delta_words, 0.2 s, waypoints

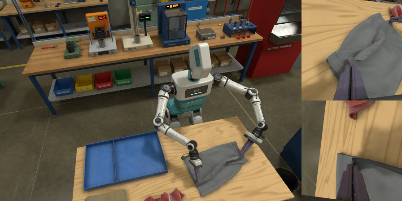R 282 1339 528, 17 75 -64, -19 66 73, 2. L 656 1338 733, -57 66 -50, -82 -52 24, 4. Base. Camera 1386, -3 70 71, 100 4 0

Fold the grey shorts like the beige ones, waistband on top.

R right 12 down 13 near 39 tipnear 1 close 2 L right 8 down 10 near 24 tipaway 4 ccw 7 tipleft 3 close 1 B500500500
